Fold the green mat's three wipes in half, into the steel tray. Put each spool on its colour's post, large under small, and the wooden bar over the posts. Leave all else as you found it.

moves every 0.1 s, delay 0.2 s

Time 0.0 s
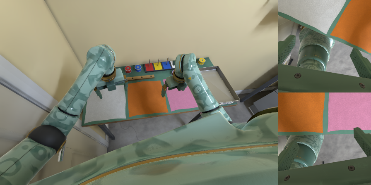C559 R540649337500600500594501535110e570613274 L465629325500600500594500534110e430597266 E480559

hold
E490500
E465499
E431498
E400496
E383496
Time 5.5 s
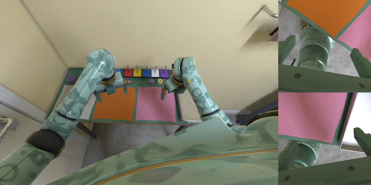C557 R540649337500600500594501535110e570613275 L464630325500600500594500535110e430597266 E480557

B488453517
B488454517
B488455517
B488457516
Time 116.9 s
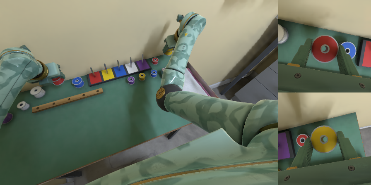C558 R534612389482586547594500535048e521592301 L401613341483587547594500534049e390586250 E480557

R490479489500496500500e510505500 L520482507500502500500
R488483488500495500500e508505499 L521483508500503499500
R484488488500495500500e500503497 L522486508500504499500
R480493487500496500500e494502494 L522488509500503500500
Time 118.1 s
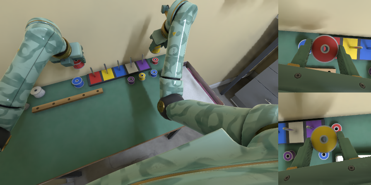C558 R513601376475587543587500550048e523598296 L428601353489587549598500521049e403581266 E480557

R489499494500498500500e505504499 L512499505500502500500
R493499496e506503500 L509499504
R496499497500499500500e504501500 L505499501
hold
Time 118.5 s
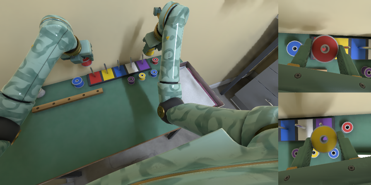C558 R506601372473587543585500553048e524600293 L435601357491587549598500518049e408579270 E480557

L500499499
hold
hold
hold
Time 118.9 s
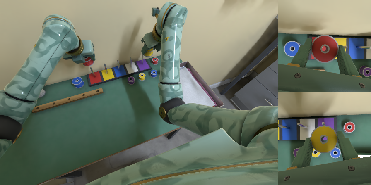C558 R505601371473587542585500553048e524600293 L436601357491586549598500518049e409580270 E480557

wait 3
L499502500
L499505501
L499508501
L499509501
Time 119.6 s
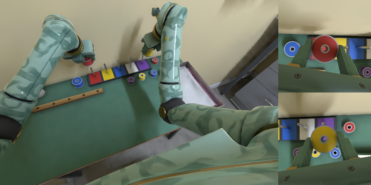C558 R505601371473587542585500553048e524600293 L436602357491586549598500518049e409580270 E480557

L499510500
L499510500
L500509500
L500506499
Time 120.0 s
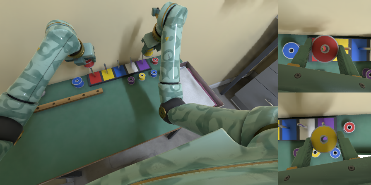C558 R505601371473587542585500553048e524600293 L435606358491586549598500518049e409581269 E480557

L500503499
hold
hold
hold
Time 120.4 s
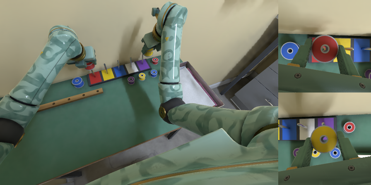C558 R505601371473587542585500553048e524600293 L435609358491586550598500518049e409582269 E480557

L501500499
L502501499499500500500
L502503499
L501504500
L500505499
